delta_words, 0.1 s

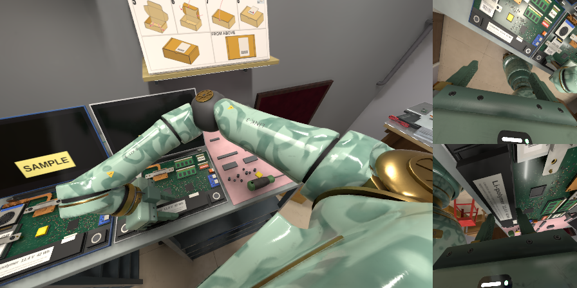R -131 433 162, 54 82 19, -34 0 94, 46. L -415 206 9, 0 100 0, 81 0 59, 110. Base. Head -36 46. Camera 478, 0 72 69, 100 0 0

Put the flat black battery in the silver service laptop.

R down 1 tipaway 0 close 11 L right 0 B500500500 E501500
